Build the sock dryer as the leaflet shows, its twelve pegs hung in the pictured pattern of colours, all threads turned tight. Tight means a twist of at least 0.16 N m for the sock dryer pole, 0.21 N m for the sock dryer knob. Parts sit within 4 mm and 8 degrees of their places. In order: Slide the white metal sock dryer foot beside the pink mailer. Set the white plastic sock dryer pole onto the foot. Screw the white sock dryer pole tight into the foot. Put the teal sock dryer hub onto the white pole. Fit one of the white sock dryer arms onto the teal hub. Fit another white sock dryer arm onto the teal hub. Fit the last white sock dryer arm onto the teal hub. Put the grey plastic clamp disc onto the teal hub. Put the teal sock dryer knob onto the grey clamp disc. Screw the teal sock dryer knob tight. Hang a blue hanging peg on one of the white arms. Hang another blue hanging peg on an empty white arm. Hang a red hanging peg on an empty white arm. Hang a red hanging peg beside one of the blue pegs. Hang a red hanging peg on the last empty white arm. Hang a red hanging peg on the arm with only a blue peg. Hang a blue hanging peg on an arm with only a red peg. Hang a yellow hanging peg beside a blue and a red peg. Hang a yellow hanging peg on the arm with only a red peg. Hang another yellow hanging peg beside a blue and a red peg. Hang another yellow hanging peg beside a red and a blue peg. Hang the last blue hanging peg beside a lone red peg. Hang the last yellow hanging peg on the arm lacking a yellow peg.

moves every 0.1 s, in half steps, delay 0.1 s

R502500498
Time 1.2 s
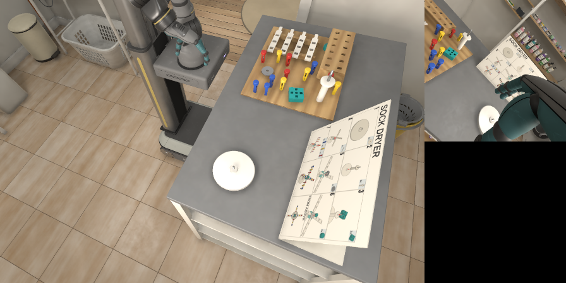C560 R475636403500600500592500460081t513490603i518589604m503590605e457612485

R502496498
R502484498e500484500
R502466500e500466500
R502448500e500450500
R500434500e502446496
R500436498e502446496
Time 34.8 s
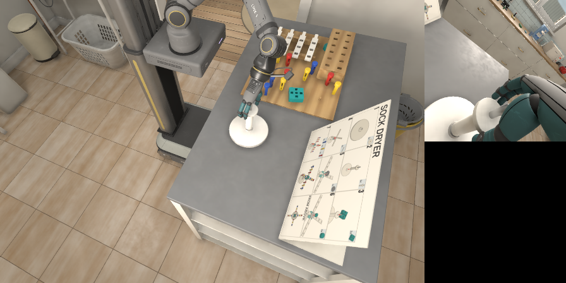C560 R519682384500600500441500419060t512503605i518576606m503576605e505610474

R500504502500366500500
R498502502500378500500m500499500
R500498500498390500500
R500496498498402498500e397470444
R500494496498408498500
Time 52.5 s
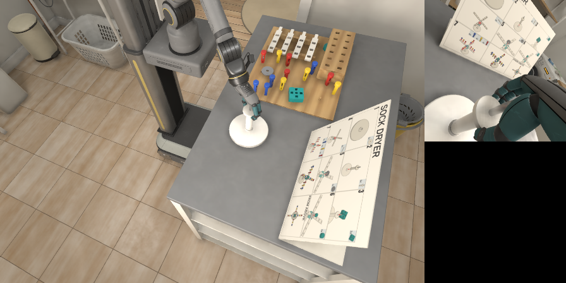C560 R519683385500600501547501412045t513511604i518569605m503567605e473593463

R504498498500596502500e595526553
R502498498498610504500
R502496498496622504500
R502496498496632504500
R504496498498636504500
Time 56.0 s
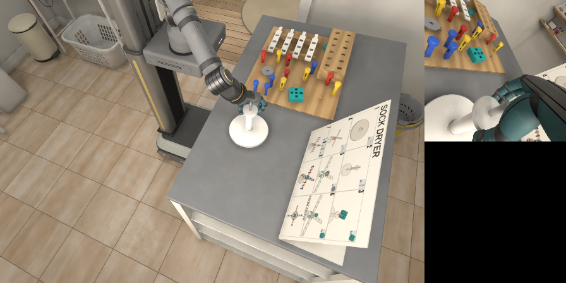C560 R520682385500600499597500523049t513507604i518570605m504568606e461605440

Rt501515499i499491499m500496499
R500500500t501517498i500488499m500494499
hold
R500500500500514500500t501516498i500487499m500493499
R500500500500536500500m501493499
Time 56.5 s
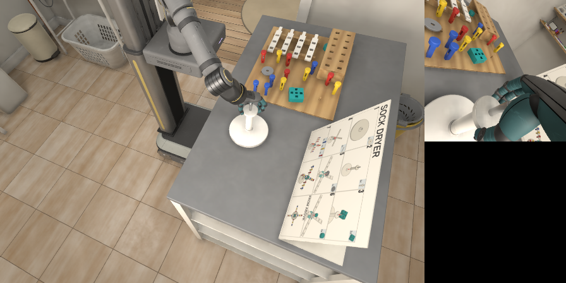C560 R519682385500600500597500523045t513511604i518569605m503568605e461605439

R502500500500568500500
R502500500500598500500
R500500500500620500500
R500500502500632500500
R500500502500626500500
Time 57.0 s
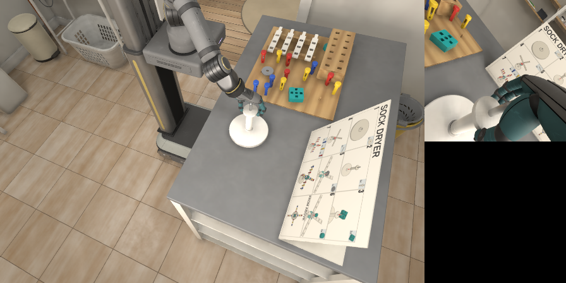C560 R519683385499600501594501466045t512510604i519568606m504567605e462598449

R500500502498610500500t503517498
R502500500498594500500
R502500500498586500500
R504500502500586500500e583506558
R504500500500590500500
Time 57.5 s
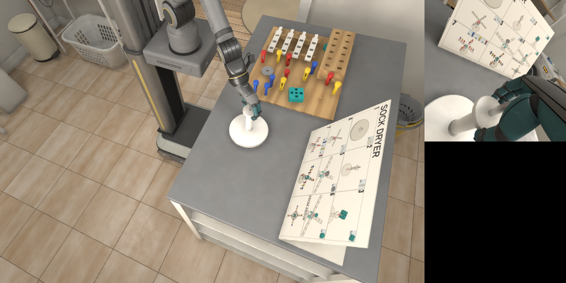C560 R519683385500600501546501411045t512510605i519568606m504567605e473593463

R504500500500596502500e595528553
R502498498498610502500
R504498498498624504500
R504496498498634504500t504517498m500494499
R504496498498638504500
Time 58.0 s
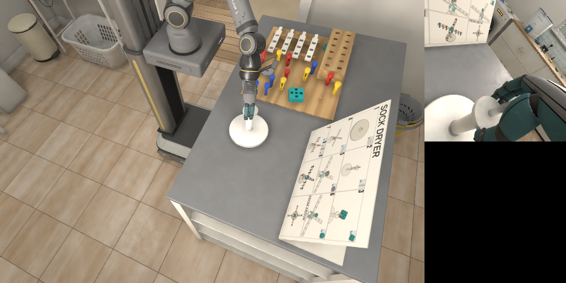C560 R519683385501600502472502404045t512510605i519568606m504567605e492599473

R504498498498638504500
R504498498498630502500
R504498500500608502500
R504498500500580502500t503511499i499494499m500497499
Rt501502500i500499500m500499500
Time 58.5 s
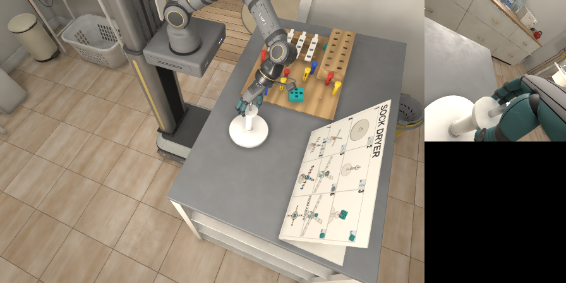C560 R519683385501600500408500462045t511509605i518567606m503567605e509617468

R502500498500510500500t500499500i500501500m500501500
R502500498502476500500t501498500m500501500
R502500498502442500500t501497500i500501500m500501500
R502498498500410500500t501497500i500502500m500502500
R500498500500384500500t500494500i500508500m501508500
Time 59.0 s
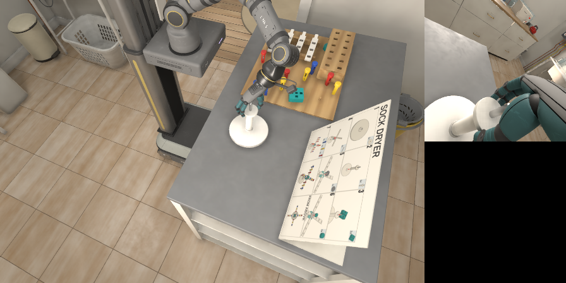C560 R519683384500600500410501457050t512507605i518570606m503569606e509618466

R500498502500370502500t501496500i500506500
R500500502500364502500
R500502502500364500500m500501500
R500502502500370500500
R500500500500382498500
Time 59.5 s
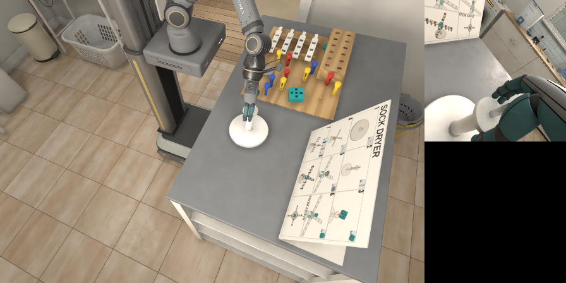C560 R519683385500600501480501402061t512503605i518576606m504577606e496601474

R500498500498396498500
R500496498498406498500
R498494498498412498500e411486445
R498494496498414500500
R500494496500412498500
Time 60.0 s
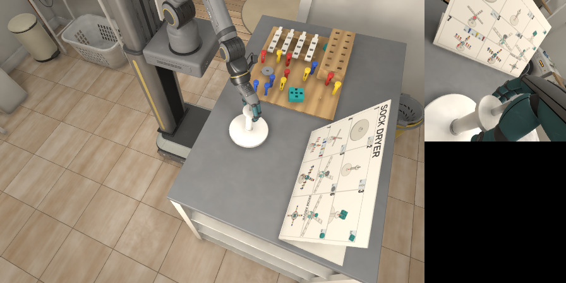C560 R519683385499600501550501413061t513503605i518576606m503576606e475593464

R502496496500398498500
R502494496502382496500t500503500i500499500m500497500
R502494496502368496500t500504500i500497500m500495500
R502496496502368496500t500504500
R500498496502386496500t500504500i500497500m500495500
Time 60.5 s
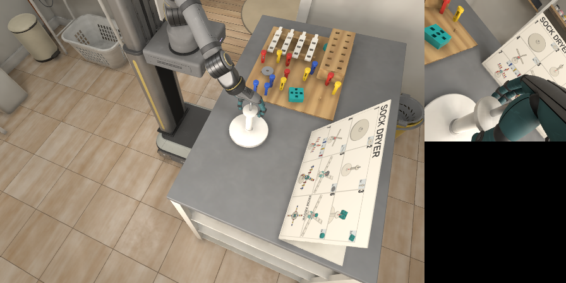C560 R519683385498600499597502474056t513505605i518574606m503573606e462597451

R498498498502414496500t500504500i500497500m500495500
R498500498502448498500t500504500i500497500m500495500
Rt500504500i500497500m500494500
R500500500t500499500i500496500m500499500
hold
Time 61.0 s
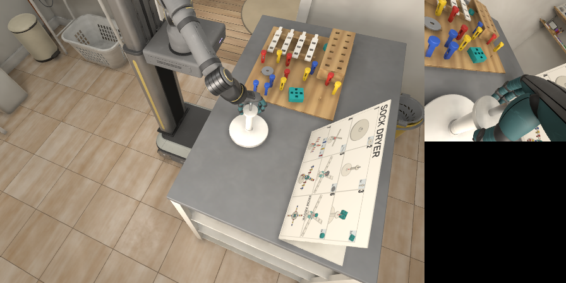C560 R520683385500600499597500523048t513509605i518571606m503568606e460605439

Rt500503500i499500500m500497499
Rt500510499i499496499m500495498
R500500500500514500500t501520497i499489499m501492498
R500498500500536500500t502530493i500481497m501488497
R500498500500568500500t502532492i500480497m501487497
R502498500500600500500t502533491i499478496m500485497
R502498500500624500500t503533491
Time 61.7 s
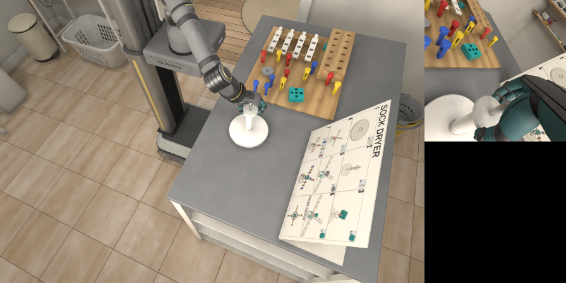C560 R519683385500600500600500507044t513511604i518568605m503567605e460603442

R500500500500634500500
R500500500500628500500
R500500500498610500500
R502500500498596498500
R502500500498588498500e575498559
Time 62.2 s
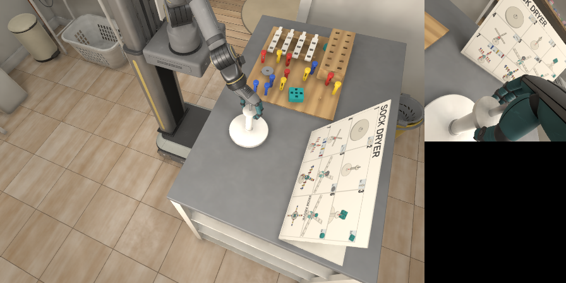C560 R519683385499600501569501428044t513511605i518568605m502566606e467593458

R502500500500588500500
R502500500500590502500
R500498498498586502500e590526551
R500496498496574504500t509533491m501485496
R500496498496554504500
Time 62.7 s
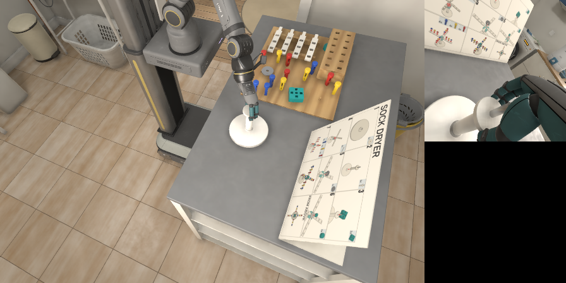C560 R520683385501600502514501401044t507511604i519568606m503567606e484595470

R498496498498532504500t513533491
R498496500500516502500t516533491i498481496m499484496
Rt518533491
Rt519534490i497481495
hold
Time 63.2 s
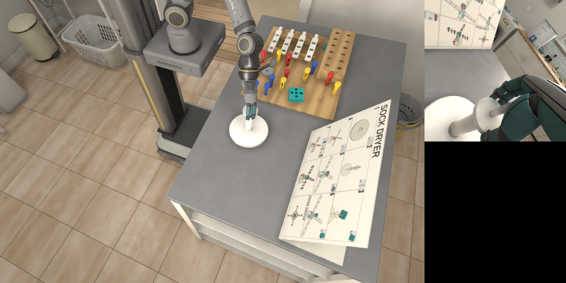C560 R519683385500600500491500400042t504512604i521566606m503567606e490598473

Rt516530493i496483497m500487497
Rt508512499i498493499m500495499
Rt499500500i500500501m500501500
Rt500499500i501501500m500501500
Rt500499500i500502500m500502500
R500500500t501498500i500502500m500502500
Rt501496500i500504500m500504500
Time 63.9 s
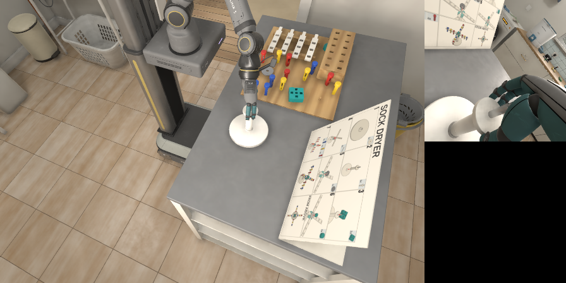C560 R520682385500600500490500400047t503509604i521569606m503569606e490598474

Rt505490500i499508500m500509500
Rt506491500i498508499m500508499
Rt506495500i498505499m501505499
Rt505499500
Ri499500500
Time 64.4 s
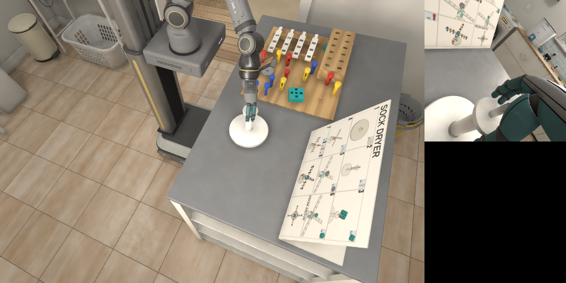C560 R520682385500600500490500401064t509500604i519577605m503577605e491598474

hold
Rt501501500
hold
Rm500499500
hold
R500490498t500496500i499503500m500503500
R500464498i499504500m500504500
R504432498500498500500
R516400502500492500500i500502500m500502500
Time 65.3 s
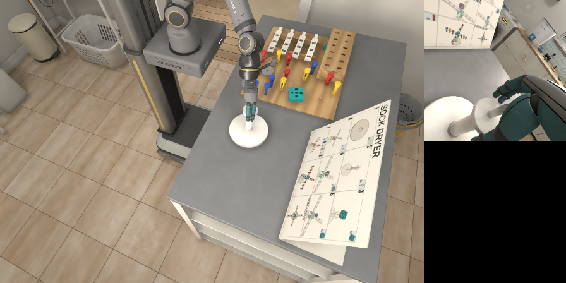C560 R519681385500600500490500401068t512499604i518580605m504580605e490597474

R532390503500482500500
R556402507500470500500
R571432509500460500500
R581464512500454500500
R579492513500452500500
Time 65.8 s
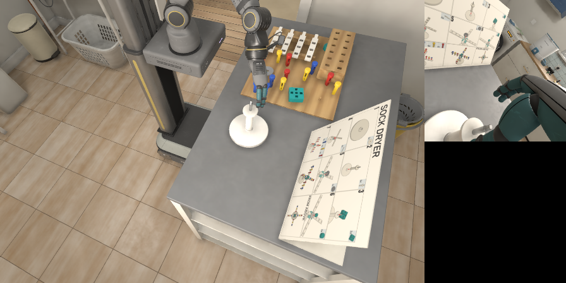C560 R527662386500600500504500400071t512498604i518582605m504581605e482593475

R575510519500452500500
R570524527500452500500
R565532534500450500500
R559540540500450500500
R554546543502450498500
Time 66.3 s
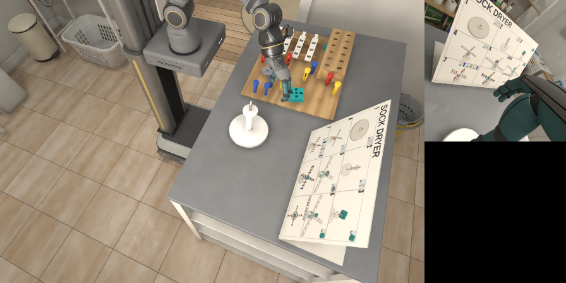C560 R542663390499600500538500407071t512498604i518582605m504581605e483594472

R550552547502450498500
R548558549500450498500
R545560552500450500500
R543562554500450500500
R541562554500450500500
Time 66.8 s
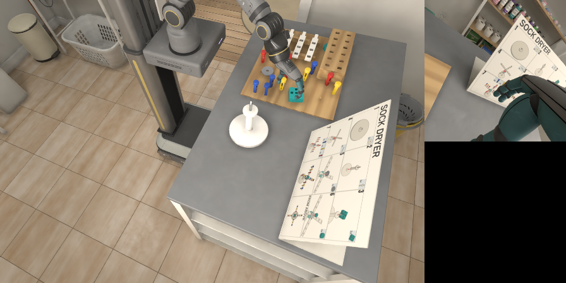C560 R553674400500600500568500427071t512498604i518582605m504581605e483595469

R541562554500452498500
R541564554500450498500
R541562554502450498500
R541562556502450500500
R541562556502450500500
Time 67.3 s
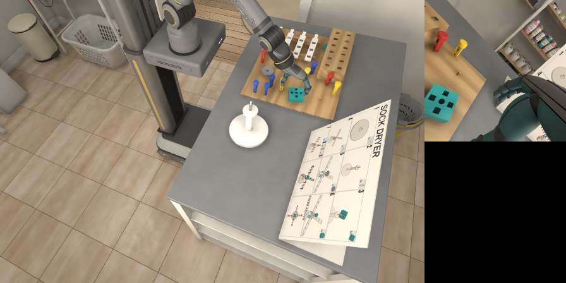C560 R562687412500600499589500455071t512498604i518582605m504581605e484598460

R539562552500454500500
R532560543500460498500
R525550531500472498500
R514532517
R505516509500492500500
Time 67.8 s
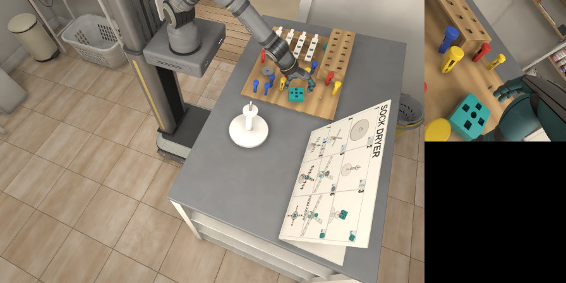C560 R569700422500600500599500485071t512498604i518582605m504581605e486606450

hold
R500500500
hold
hold
R500514500
R500530502500502500500t500504501i500498500m500498500
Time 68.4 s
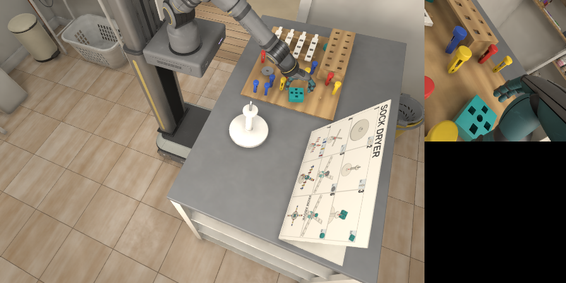C560 R570702423500600500599500488071t512498604i518582605m504581605e487607448

R500544502t500510501i500493500m500493500
R500546502t500514500i500488500m500488500
R500534500i500488500m500488500
Rt500505500i500488500m500488500
Ri500498500m500499500
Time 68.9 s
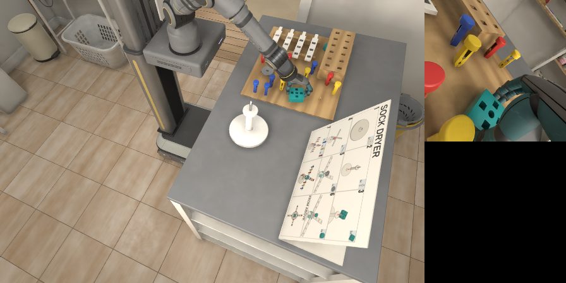C560 R570709423500600500599500487052t512507604i518573605m504572605e488611445

Rt501513499i500495500m500499499
Rt502523498i500492500m500498499
Ri500490499m500496499
Rt501521497i500487499m500492499
hold
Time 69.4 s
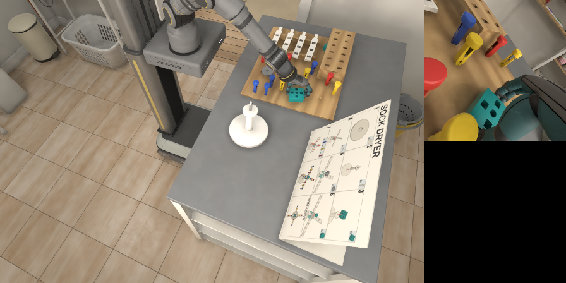C560 R570710423500600500599500487051t513508605i518572605m504572605e488611445

hold
R500478500
R496450496
R484420476
R466404455500502500500
R452398435502504500500
R443400424502504500500
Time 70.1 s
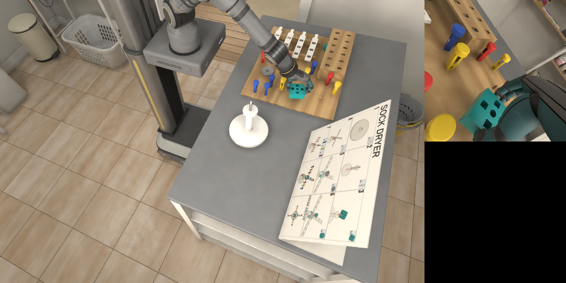C560 R568700420500600499599500487051t512509604i518572605m504572605e484606448

R439402420500506500500
R437402418
R437404420500506500500
R437404420
R431410421502504500500
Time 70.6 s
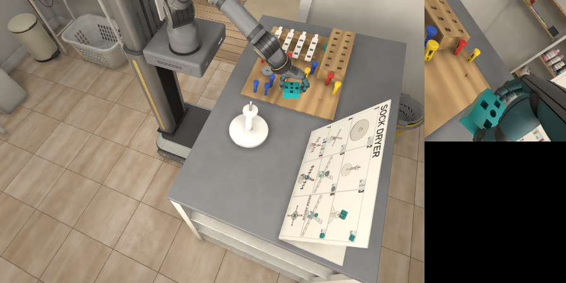C560 R556679404500600500599500484051t512509604i518572605m504572605e474600450

R421414424500504502500
R406428433500506502500
R393442444
R381464459500506500500
R378482470
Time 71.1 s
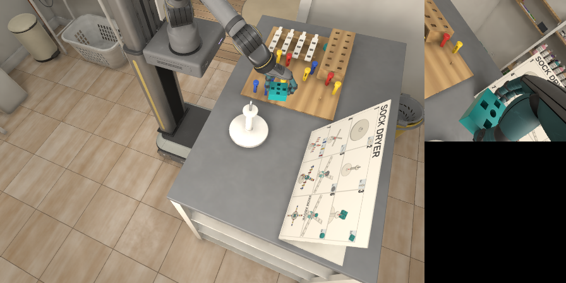C560 R539663389500600500598500480051t512509604i518572605m504572605e467597452

R401504483502504500500
R430520491
R464520497
hold
R496504500
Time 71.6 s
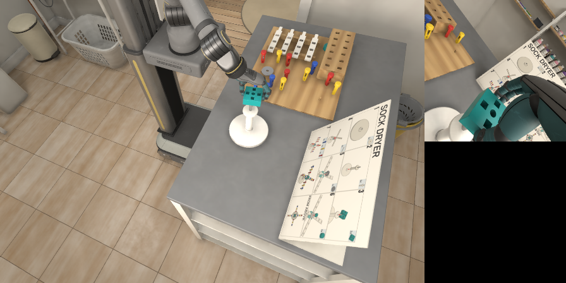C560 R520663385500600500598500478051t512509604i518572605m504572605e460594455

hold
hold
hold
R502508498
R502516498
R502526498500500502500
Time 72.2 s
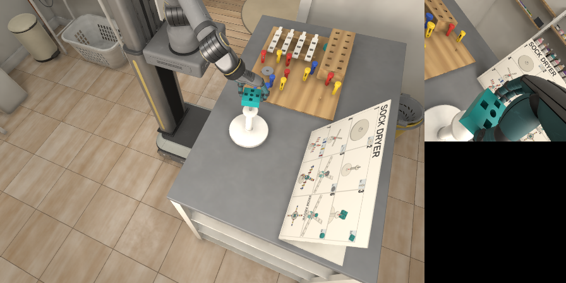C560 R519664385500600500598500478051t512509604i518572605m504572605e460594455

R502532500
R502542500
R502550500
R500554500
R500550500t501515498i499490499m500494499
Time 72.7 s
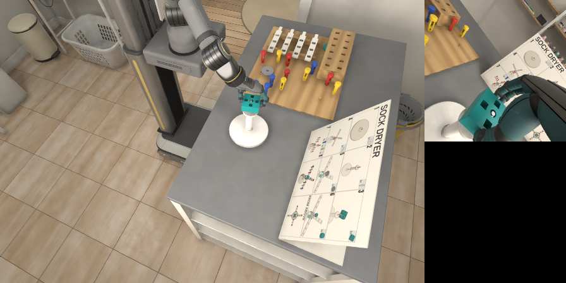C560 R520672385499600500598501478051t512508604i518572605m504572605e460596453

R500534500t500505500i500497500m500498500
Rt500499500i500501500m500501500
Rt500499500i500502500m500502500
Rt500499500i500502500m500502500
Rt500498500i500502500m500503500
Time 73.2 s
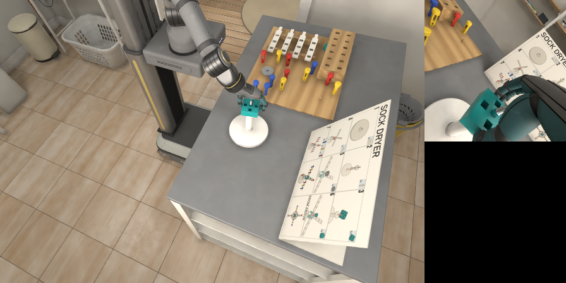C560 R519677385499600500598501478055t512506604i518573605m504574605e460597450

Rt500493500i500505500m500505500
Rt500491500i500508500m500508500
Ri500506500m500505500
Rt500497500
hold
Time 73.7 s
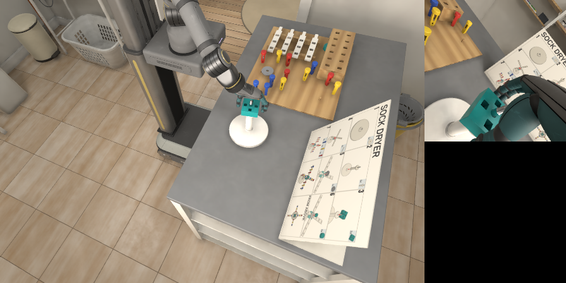C560 R519677385499600500598501478071t512497604i518581605m504581605e460597450

hold
R502472500t501505500i500495500m500494500
R505448507t501511500i500489500m500489500
R529442535500502500500t500511500i500489500m500488500
R554456569500504500500i500494500m500493500
R575478599500506500500t500505500i500498500m500498500
R584490612500506500500t500501500i500498500m500498500
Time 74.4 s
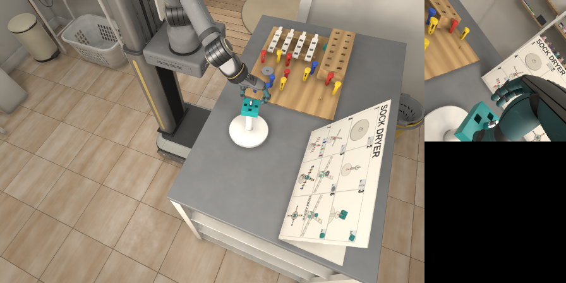C560 R523670390499600500597501477049t513508605i518570605m504569605e461594456

R587500617500506498500i500499500m500499500
R589508617500506498500t500507500i500494500m500497500
R587516617t500501500i500498500
R588522615500504500500t500504500i500497500
R586528615500504500500t500499500
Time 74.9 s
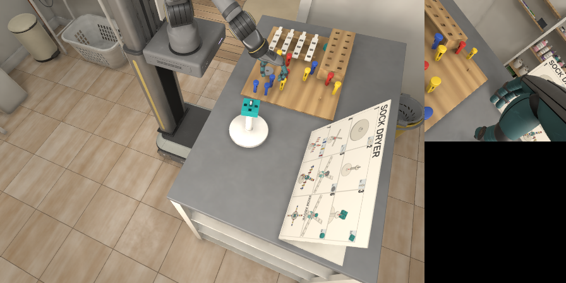C560 R541670413500600500596500473041t513513605i518566606m504567605e465590468

R586532613500506500500
R586538613500506500500
R586540613500506498500
R586544613502506498500
R586544613502506498500i500501500
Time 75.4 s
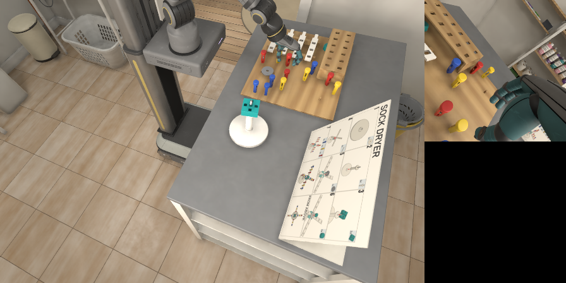C560 R558677437499600499595501469041t513512605i518566606m504566605e471590471

R586544613
R586544613500506498500t500501500
R584544612
R584544612498506498500
R584544612500506500500
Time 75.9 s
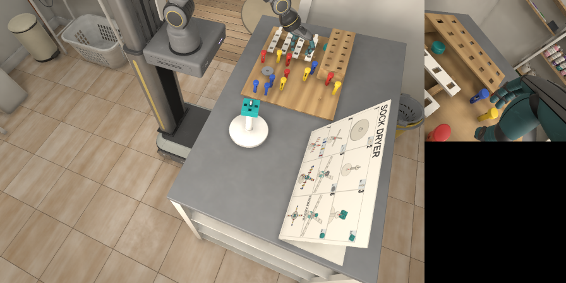C560 R575686460499600500594501465041t513512605i518566606m504566605e487595479

R584544612500506500500
R584544612500506498500
R578544608
R566544591500504498500
R548540567
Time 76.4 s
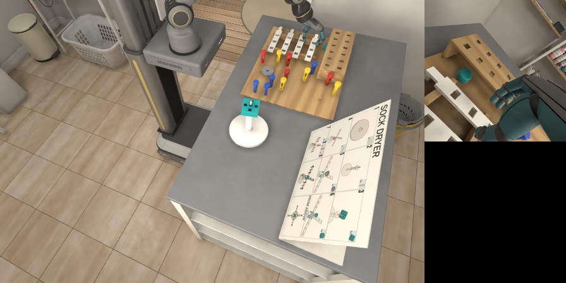C560 R593695483499600500592501461041t513513605i518566606m504566605e502606493

R527528537
hold
hold
hold
R500500498
